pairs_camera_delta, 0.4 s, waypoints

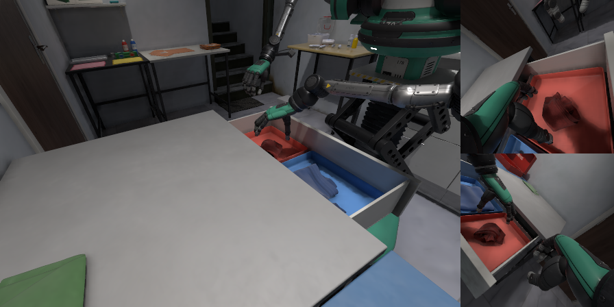R 113 -267 909, -11 90 42, -65 26 -72, 35, tips 15 22 124, 21 72 125, 4 72 125, -13 73 121, -28 75 109. L 157 -73 762, -4 81 59, 93 25 -28, 92, tips 15 7 124, 21 -101 125, 4 -100 125, -12 -101 122, -27 -98 106. Base. Camera 487, -5 -82 -57

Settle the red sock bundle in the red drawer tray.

R: position x=+0 y=+0 z=+0 rotation rx=+0.0 ry=+0.0 rz=+0.1 thumb thumb_x=+0 thumb_y=+0 thumb_z=+0 index index_x=+0 index_y=+0 index_z=+0 ring ring_x=+0 ring_y=+1 ring_z=+0 little little_x=+0 little_y=+0 little_z=+0 | L: position x=-4 y=+5 z=+28 rotation rx=+0.6 ry=+4.5 rz=+2.9 grip=-1 thumb thumb_x=+0 thumb_y=-1 thumb_z=+0 index index_x=+0 index_y=+1 index_z=+0 middle middle_x=+0 middle_y=+0 middle_z=+0 ring ring_x=+0 ring_y=+0 ring_z=+0 little little_x=+0 little_y=-1 little_z=+0 | base forward=+0 left=+0 turn_left=+0.0
